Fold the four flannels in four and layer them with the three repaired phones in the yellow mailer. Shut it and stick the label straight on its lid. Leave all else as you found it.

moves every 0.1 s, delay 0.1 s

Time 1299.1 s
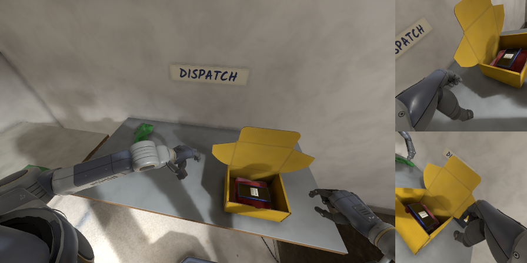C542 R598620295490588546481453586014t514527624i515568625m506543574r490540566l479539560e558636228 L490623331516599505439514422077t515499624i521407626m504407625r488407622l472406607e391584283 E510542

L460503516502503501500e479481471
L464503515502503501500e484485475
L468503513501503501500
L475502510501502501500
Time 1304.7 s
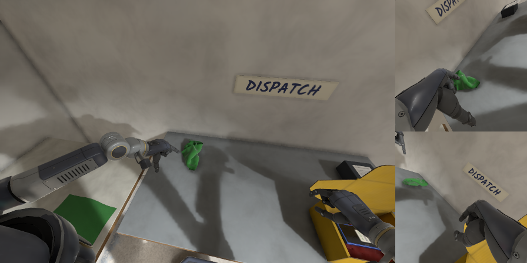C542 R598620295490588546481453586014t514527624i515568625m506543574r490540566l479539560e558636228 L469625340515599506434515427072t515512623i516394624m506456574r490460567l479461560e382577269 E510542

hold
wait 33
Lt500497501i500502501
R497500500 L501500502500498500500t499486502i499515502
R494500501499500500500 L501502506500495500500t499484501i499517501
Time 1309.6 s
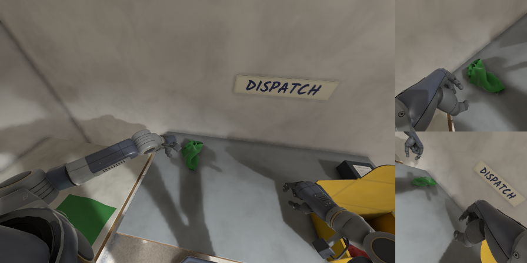C542 R578623301495593537479463591014t514527624i515568625m506543574r490540566l479539560e544635224 L471636362505600508481509402016t515476624i515432625m506456574r490460566l479461560e398590289 E510542

R483503503 L501512518499486500500t500501500i499498500m500500501
R482503502499500500500 L502513518499487500500i499494501r500500501l500500501e518506515
R482504502498500500500 L501514519499487500500t500503501e519505515
R482504502498500499500 L500515518499486499500e519507513
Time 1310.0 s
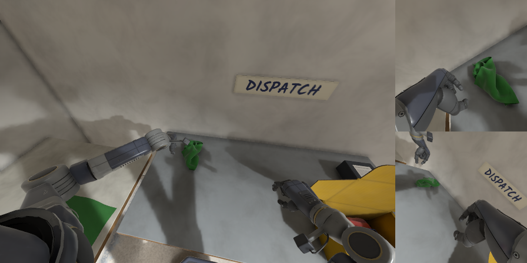C542 R570625303495594535479465591014t514527624i515568625m506543574r490540566l479539560e538634220 L471643371503600507501507400015t515474624i515433625m506456575r490460566l479460560e406593296 E510542

R483504502 L500516518499486499500e519507512
R483504501499500499500 L500515518500487499500
R484503501 L500515516500489500500
R487503501499500500500 L500514514499490500500
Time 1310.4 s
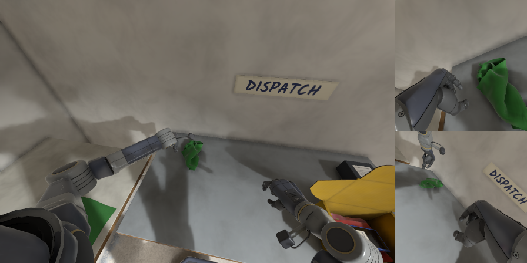C542 R563627304497594533479467592014t514527624i515568625m506543574r490540566l479539560e534632216 L471649378503600506520505402016t515475624i515432625m506456575r490460566l478460560e412596300 E510542

R490503500 L500510511499492499500
R493502499e494497498 L501507507500494499500
R496500499e496498500
L500500500
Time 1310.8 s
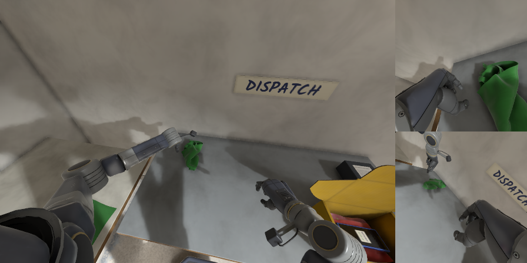C543 R558628304497595532478468592014t514527624i515568625m506543574r490540566l479539560e530630214 L470654384504600505532504405016t515475624i515432625m506456575r490460566l478460560e418597303 E510542

L500499499
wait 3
R501500499
hold
R501500498
hold
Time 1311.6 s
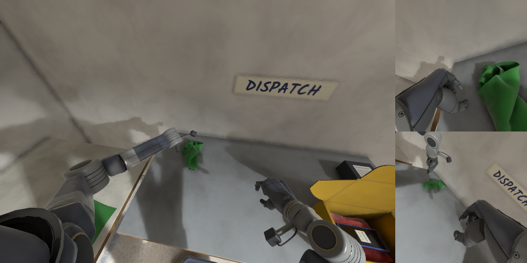C542 R558628304497595532479468592014t514527624i515568625m506543574r490540566l479539560e530630214 L470655384503600505532504405016t515475624i515432625m506456575r490460566l478460560e418598303 E510542

hold
hold
L506500498499499501500
L513501497498499501500
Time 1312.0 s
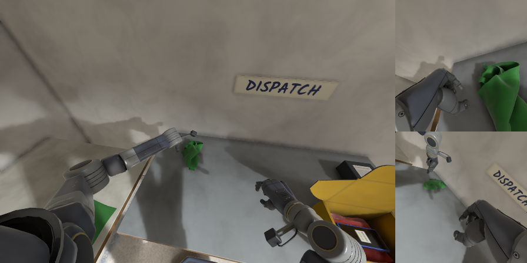C542 R558628304497595532479468592014t514527624i515568625m506543574r490540566l479539560e530630214 L471655384503600505533504406016t515475624i515432625m506456575r490460566l478460560e418598303 E510542

L516502497497499501500
R501500499 L516504497496499502500
L515506497496499502500
L513508498497499501500e515498508
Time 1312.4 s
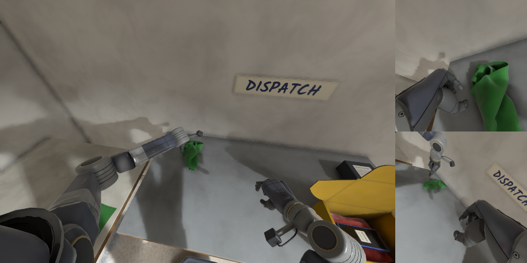C542 R558628304497595532479468592014t514527624i515568625m506543574r490540566l479539560e530630214 L477656383501600500534499406016t515475624i515432625m506456575r490460566l478460560e424597306 E510542

L510510498e511499505
L506510498
L503506498
R500500499
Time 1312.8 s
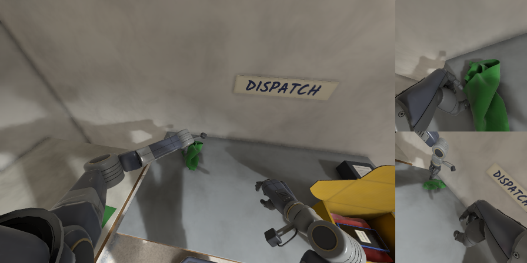C543 R558629304497595532479468592014t514527624i515568625m506543574r490540566l479539560e530630214 L481661382501600498535498406016t515475624i515432625m506456575r490460566l478460560e429598308 E510542

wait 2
L501502500
L503505500
L503507499
L503507499500500500500
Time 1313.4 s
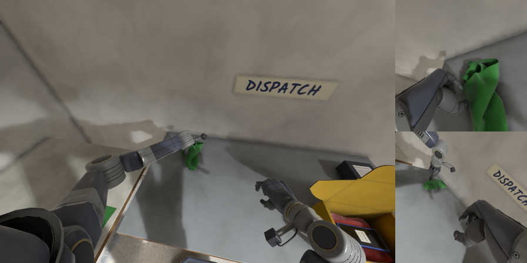C542 R558629304497595532479468592014t514527624i515568625m506543574r490540566l479539560e530630214 L482663382501600498535498406016t515475624i515432625m506456575r490460566l478460560e431599308 E510542

L501508499
L500508499
L500508499
L501506499
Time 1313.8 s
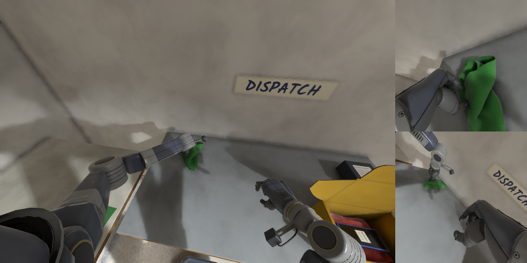C542 R558629304497595532479468592014t514527624i515568625m506543574r490540566l479539560e530630214 L482666382500600498535498406016t515475624i515432625m506456575r490460566l478460560e432600308 E510542

L501503499
hold
Li500499501
hold
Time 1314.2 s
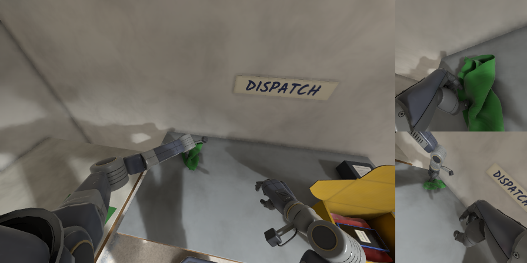C542 R558629304497595532479468592014t514527624i515568625m506543574r490540566l479539560e530630214 L482667383500600498535498406015t515475624i515433625m506456575r490460566l478460560e432600308 E510542

Lt500495500i500502501
Li500505500
L500502498t500495500
L500502498t500495500i501507500
Lt500496500i501506500
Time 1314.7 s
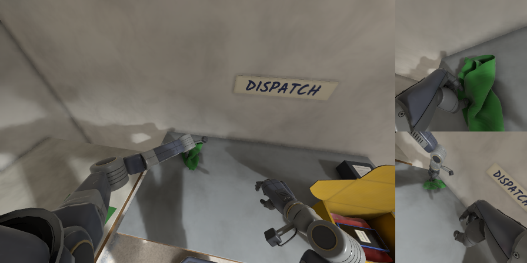C542 R558629304497595532479468592014t514527624i515568625m506543574r490540566l479539560e530630214 L482667383500600498535498406009t515470624i515436626m506456575r490460566l478460560e432600308 E510542

Lt500496500i501506500
Lt500495500i501507500
Li501506500
Lt500495500i501507500
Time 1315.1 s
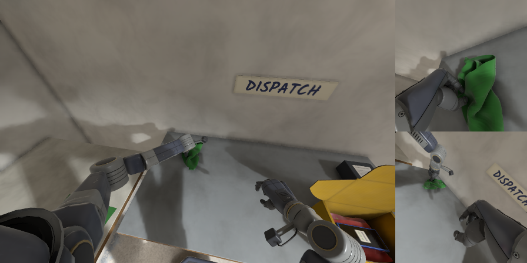C542 R558629304497595532479468592014t514527624i515568625m506543574r490540566l479539560e530630214 L482667383500600498535498406001t515465625i516442626m506456575r490460566l478460560e432600308 E510542

Lt500495500i501508499
Lt500495500i501508498
Lt500493500i500504499
Lt500495499i500505499
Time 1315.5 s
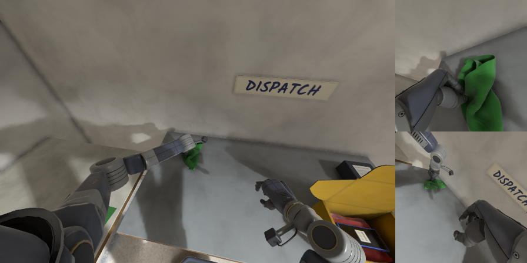C542 R558629304497595532479468592014t514527624i515568625m506543574r490540566l479539560e530630214 L482667383501600498535498406000t515463625i516446626m506456575r490460566l478460560e432600308 E510542

Lt501491497i502510497m500500498r500500499l500500499
Lt502487495i503516495m500500497r500500497l500500497
Lt502485494i503517494m500500497l501500497
Lm500500497r500500497
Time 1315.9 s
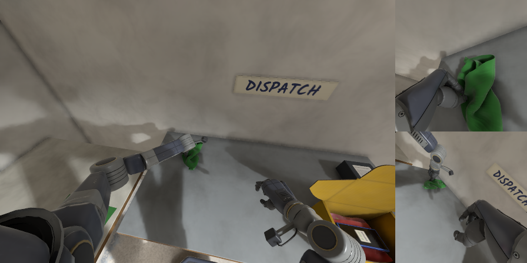C542 R558629304497595532479468592014t514527624i515568625m506543574r490540566l479539560e530630214 L482667383501600498535498406000t515462625i517447626m506456572r490460564l478460558e432600308 E510542

Lm500500497r500500497l501499498
Lm500500497l501500498
Lm500500497r500500497l500500498
Lm500500497r500500497l500500498
Lm500500497l500500498
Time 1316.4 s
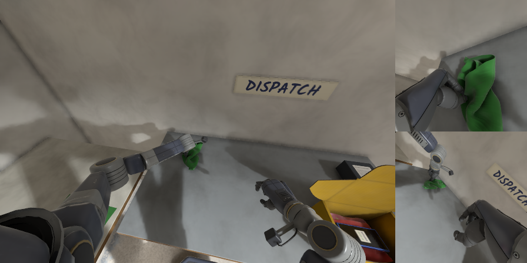C542 R558629304497595532479468592014t514527624i515568625m506543574r490540566l479539560e530630214 L482667383501600498535498406000t515463625i517447626m506456568r490460560l479460555e432600308 E510542

Lm500500497r500499498l500499498
Lm500500497r500499498l500499498
hold
L500501498m500499498r500499499
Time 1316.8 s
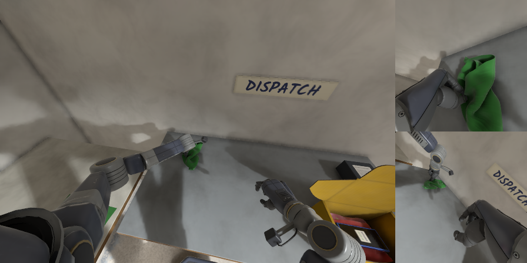C542 R558629304497595532479468592014t514527624i515568625m506543574r490540566l479539560e530630214 L482667383501600498535498406000t515463625i517447626m506456564r490459557l478459552e432600308 E510542

L501497498501500501500l500499499
L501493498r499499499
L501486498502501501500r499499499
L502480498503502501500r500498499e493493502
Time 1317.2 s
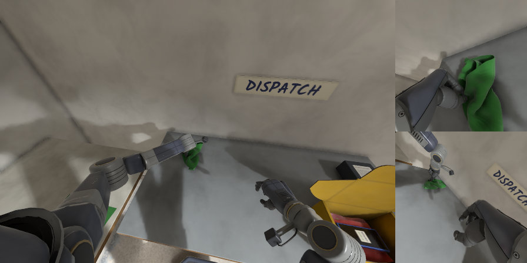C543 R558629304497595532479468592014t514527624i515568625m506543574r490540566l479539560e530630214 L482664382499600500534500406000t515463625i517448626m506455563r490458556l478458551e431600307 E510542

L503477496504503501500e491491502
L504474496505504501500
L506471495505506501500
L507470493506508501500
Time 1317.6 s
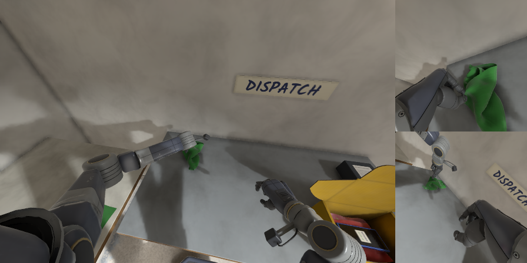C542 R558628304497595532479468592014t514527624i515568625m506543574r490540566l479539560e530630214 L484655381498600506529506405000t515463625i517448626m506455563r490457556l478458551e428597308 E510542

L509469491507509501500r499500500
L510469490506509501500e490489501
L511469489506509502500e491488502
L511469488507510502500e491489501
